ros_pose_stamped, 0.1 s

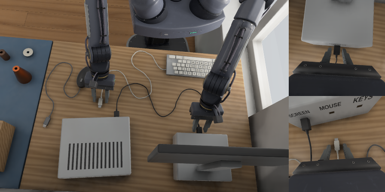R 481 -422 796, 46 -11 -88, -23 -97 0, 40. L 668 -45 834, 47 -9 -88, -18 -98 0, 35. Camera 821 -360 1691, -34 13 -93, 15 99 8
right_pose: {position: {x: 0.4813, y: -0.4224, z: 0.7956}, orientation: {x: 0.964, y: -0.113, z: 0.240, w: 0.028}}
right_gripper: {position: 0.0397}
left_pose: {position: {x: 0.6681, y: -0.0453, z: 0.8343}, orientation: {x: 0.966, y: -0.087, z: 0.244, w: 0.023}}
left_gripper: {position: 0.0347}

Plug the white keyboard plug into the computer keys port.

right_pose: {position: {x: 0.4812, y: -0.4223, z: 0.7954}, orientation: {x: 0.964, y: -0.114, z: 0.240, w: 0.028}}
right_gripper: {position: 0.0000}
left_pose: {position: {x: 0.6684, y: -0.0454, z: 0.8341}, orientation: {x: 0.966, y: -0.087, z: 0.243, w: 0.023}}
